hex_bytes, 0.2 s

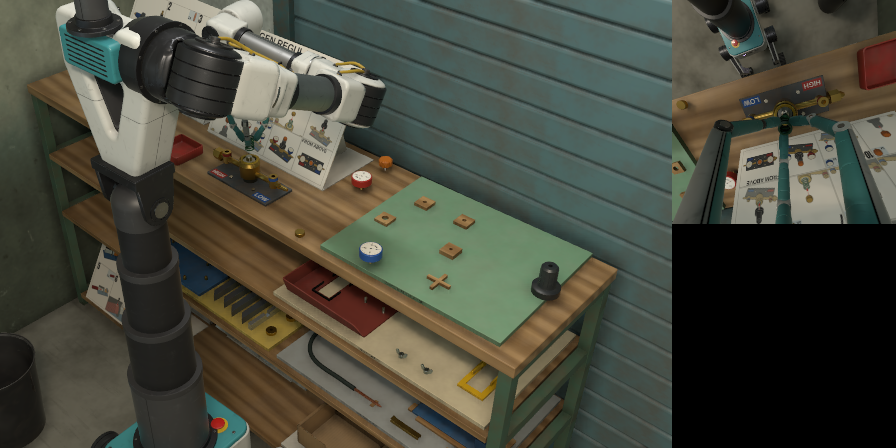R -201 999 1715, 0 100 -1, -2 1 100, 18, tips 0 -13 199, 12 9 199, -16 9 199. Base. Camera 1971, 0 59 81, 100 -1 0

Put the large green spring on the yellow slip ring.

7F77FF836800800800FBE800800800800800800800800800800800800
